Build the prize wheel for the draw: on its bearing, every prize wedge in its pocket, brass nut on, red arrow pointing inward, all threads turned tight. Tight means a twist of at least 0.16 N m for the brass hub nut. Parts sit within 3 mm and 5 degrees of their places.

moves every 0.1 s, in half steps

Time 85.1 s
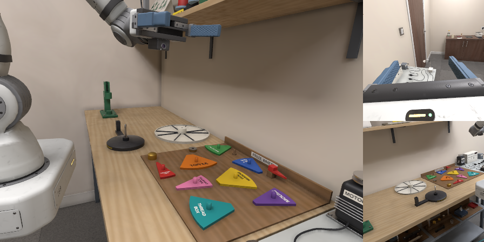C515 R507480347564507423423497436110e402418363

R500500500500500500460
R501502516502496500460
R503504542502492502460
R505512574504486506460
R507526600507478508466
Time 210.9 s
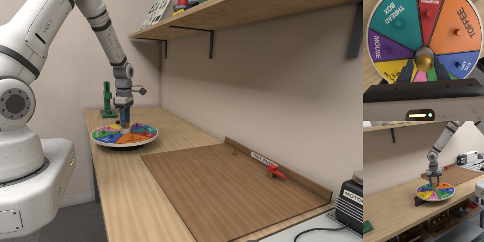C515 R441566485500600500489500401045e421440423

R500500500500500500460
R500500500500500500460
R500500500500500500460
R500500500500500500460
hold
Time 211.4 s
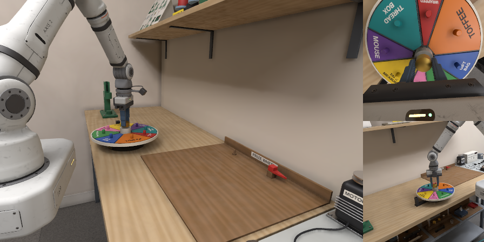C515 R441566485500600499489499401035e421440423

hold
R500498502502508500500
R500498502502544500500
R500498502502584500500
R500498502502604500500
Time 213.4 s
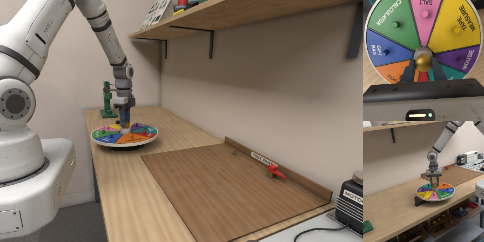C515 R441566485500600499530501595035e421440423

R500498504504608500500
R500498504504608500500
R500498504504608500500
R500498504504608500500
R500498504502608500500
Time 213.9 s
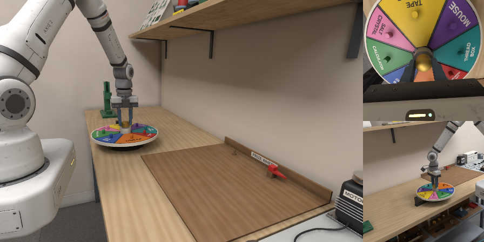C515 R441566485499600499596501528035e421440423

R500498504502600500500
R500498504502564500500
hold
R500498504502504498500
hold
hold
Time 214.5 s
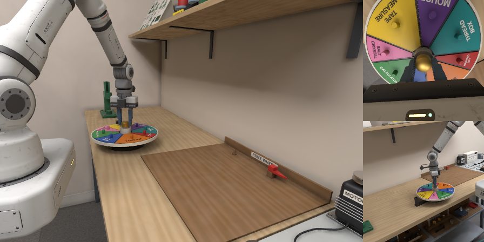C515 R441566485499600499599500489035e421440423

R500500500500500500500
hold
hold
hold
R500500500500500500510
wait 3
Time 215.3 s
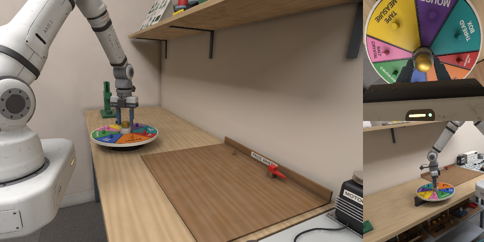C515 R441566485499600499599501489045e421440423

R500500500500496500500
R500498502502464498500
R500498502502422498500
R500498500500398498500
R500498500500394500500
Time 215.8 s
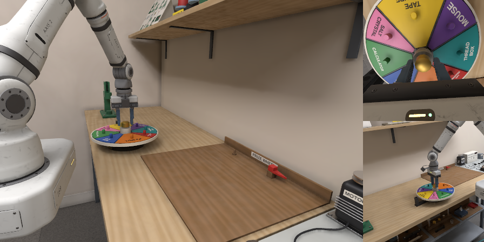C515 R441566485500600500590500544045e421440423

R500498500500392500500
R500500500500392498500
R500500500498394498500
R500500500498394500500
R500500500500392500500
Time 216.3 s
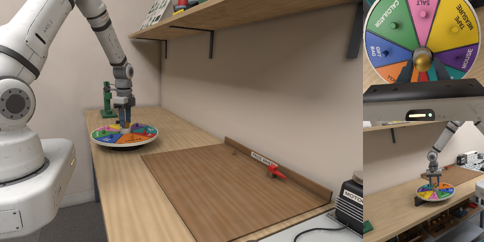C515 R441566485500600500514500599045e421440423

R500500500500392498500
R500498500500392498500
R500498500498394500500
R500500498498394500500
R500500500500392498500
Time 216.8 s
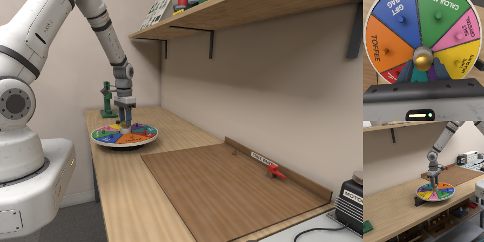C515 R441566485500600500425500566045e421440423

R500500500500392498500
R500500500500394498500
R500500500500394500500
R500498500498392500500
R500498500498392498500
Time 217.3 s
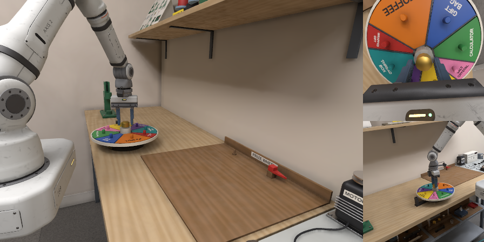C515 R441566485500600500403500475045e421440423

R500500500500392498500
R500500500500394500500
R500500500500394500500
R500500500500392498500
R500500498500396498500
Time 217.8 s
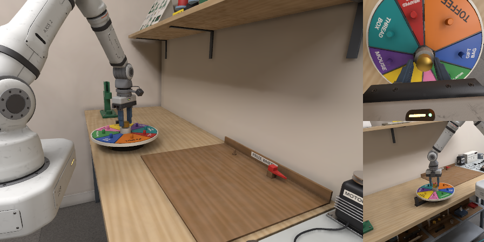C515 R441566485500600500467500406045e421440423

R500500500500428500500
R500500500500470500500
hold
R500498500500500500460
R500498500500500500460
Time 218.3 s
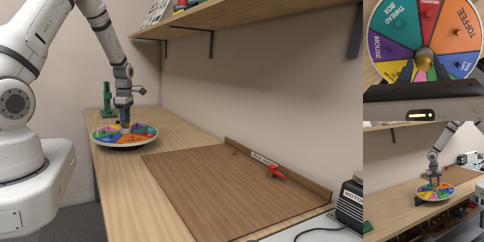C515 R441566485500600500489500401045e421440423

R500500500500500500460
hold
R500500502500500500464
hold
R500500502502504500500
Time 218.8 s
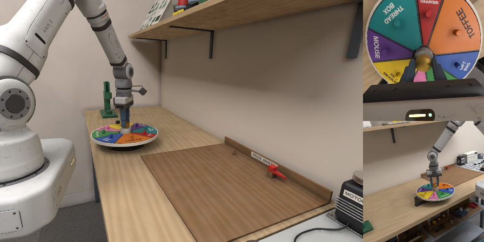C515 R441566485500600500489500401035e421440423

R500500502502536500500
R500500502500576500500
R500500502502600500500
R500500504502608500500
R500500504502608500500
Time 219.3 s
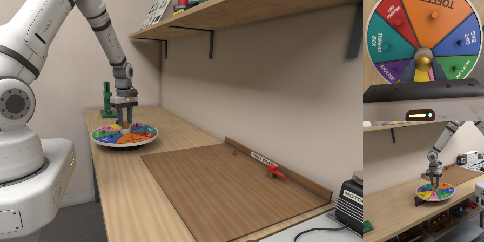C515 R441566484500600499424500435035e421440423

R500500504502608502500
R500500504502608502500
R500500504502608500500
R500500504502606500500
R500500504502606500500
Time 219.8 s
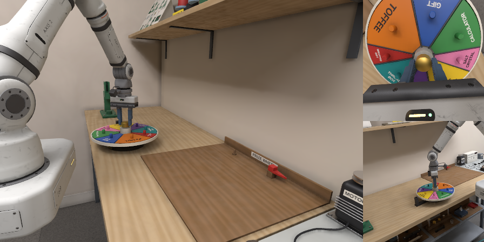C515 R441566484500600499404500527035e421440423

R500500504502608500500
R500498504504608500500
R500498504504608500500
R502498504504608500500
R502498504504608502500
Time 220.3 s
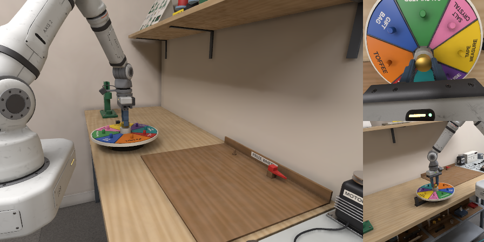C515 R441566485500600499469501595035e421440423

R502498504504606502500
R502498504504606500500
R502498504504608500500
R502498502504608500500
R502498502504608500500
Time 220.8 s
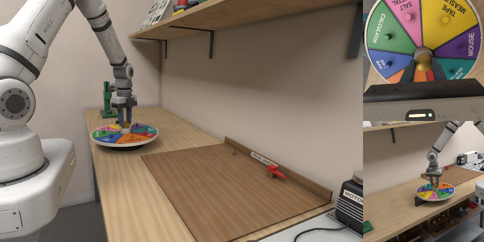C515 R441566485499600499561501579035e421440423

R502498502504608500500
R502498502504608500500
R502498502502606498500
R502498502502604498500
R500498502502572498500
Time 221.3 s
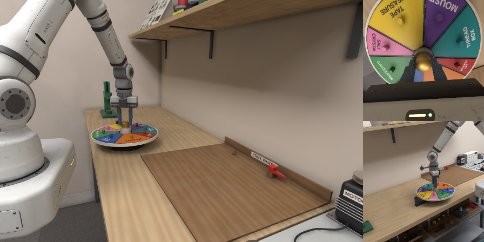C515 R441566485499600500600501496035e421440423

R500498502502532498500
hold
hold
R500498502500498500510
hold
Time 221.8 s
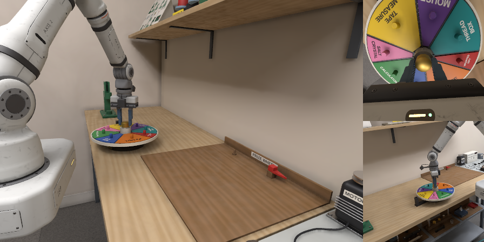C515 R441566485499600500599501489035e421440423

hold
hold
R500500500500496498500
R500500500500462498500
R500500500500418500500
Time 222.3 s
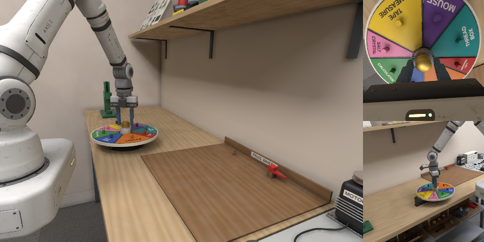C515 R441566485500600500600500509045e421440423

R500500498500392500500
R500500498500386500500
R500500500500386498500
R500498500500386498500
R500498500498386498500
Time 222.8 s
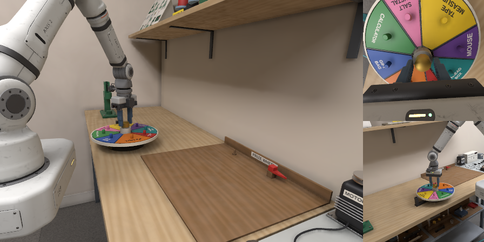C515 R441566485500600500543500590045e421439423

R500500500498386500500
R500500500500386500500
R500500500500386500500
R500500500500386498500
R500500500500384498500
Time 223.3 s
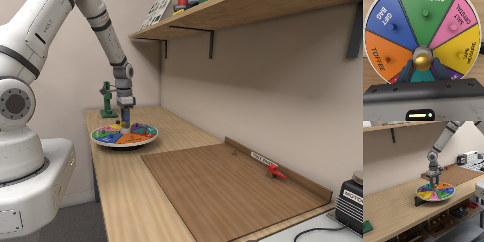C515 R441566485500600500444500583045e421440423

R500500500498384498500
R500498500498386498500
R500500500500386500500
R500500500500386500500
R500500498500386498500
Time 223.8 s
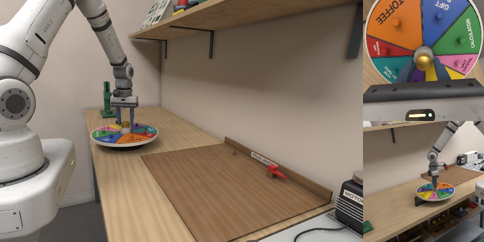C515 R441566485500600500400500493045e421440423

R500500500500386498500
R500498500500386498500
R500498500498388498500
R500500500498422498500
R500500500500468500500
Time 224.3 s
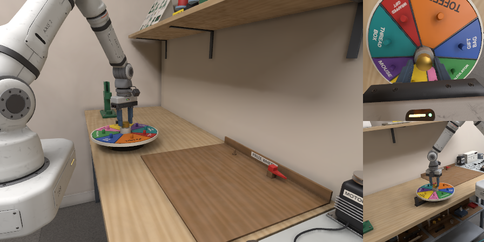C515 R441566485500600500441500419045e421440423

hold
R500500500500500500460
R500500500500500500460
R500500500500500500460
R502500502502500500490
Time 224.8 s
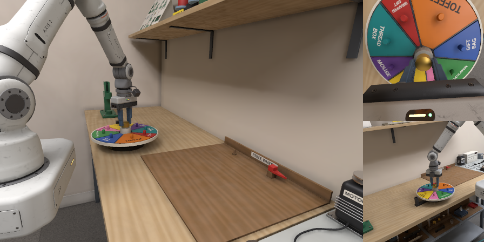C515 R441566485500600500441500419035e421440423

R502500502500502500490
R502500502500534500490
R502500502502574500500
R502500502502596500500
R502498502502602500500
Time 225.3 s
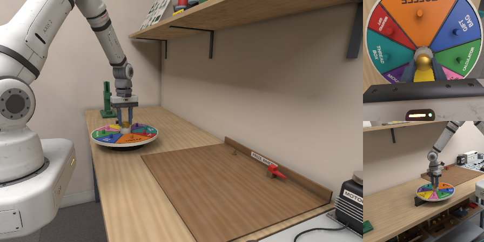C515 R441566485500600500409500459035e421440423

R502498502502602500500
R500498502502602500500
R500498502502602500500
R500498502502602502500
R500498502502600502500
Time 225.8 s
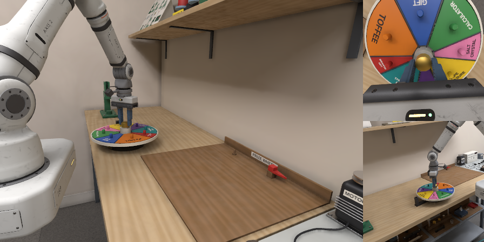C515 R441566485500600499413501549035e421440423

R500498502502600502500
R500498502502600502500
R500498502502602502500
R500498502502602502500
R500498502504602502500
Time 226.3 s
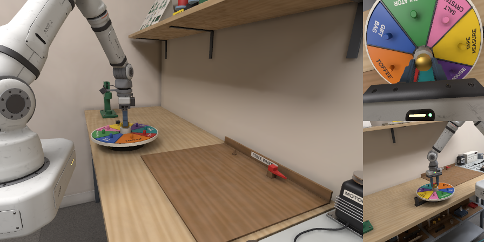C515 R441566485500600499486501599035e421440423

R500498502504600500500
R500498502504600500500
R500498504504594500500
R500498504504584500500
R500498504504570500500
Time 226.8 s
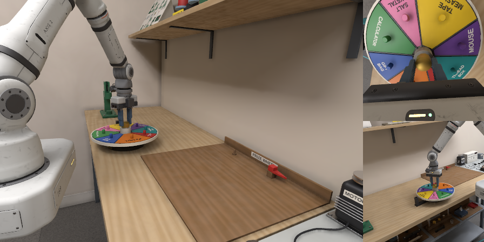C515 R441566484500600499564501577035e421440423

R500498504504558500500
R500498504504548500500
R500498504502540500500
R500498504502524498500
R500498504502510498500
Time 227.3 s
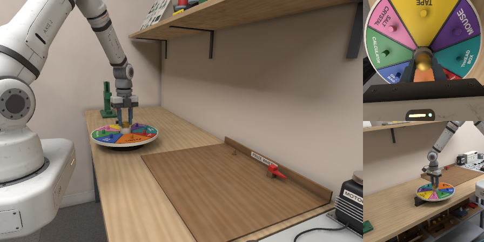C515 R441566484500600499585501552035e421440423

hold
hold
R500500500500500500500
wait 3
R500500500500500500515
hold
hold
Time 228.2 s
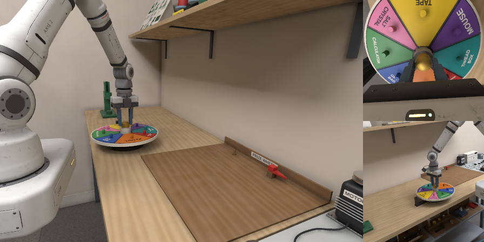C515 R441566484500600499586501552042e421440423

hold
hold
hold
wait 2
R502478500502502500500
R512458497504504500492
